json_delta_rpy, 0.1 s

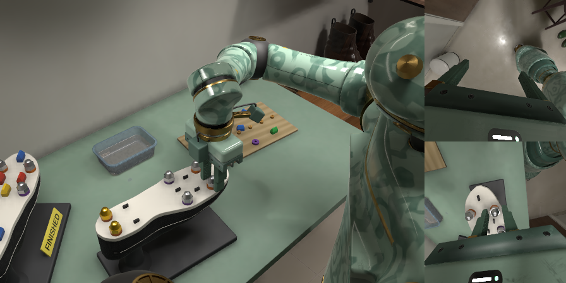R 397 -102 187, 0 0 -100, -79 61 0, 30. L 202 580 300, 0 0 -100, 0 -100 0, 110. Base. Camera 273 466 787, 16 -74 -66, -97 -23 2

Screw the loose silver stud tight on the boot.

{"right": {"position": {"x": -0.2, "y": -0.4, "z": 0.6}, "rotation": {"roll": 0.6, "pitch": -0.3, "yaw": 11.8}}}
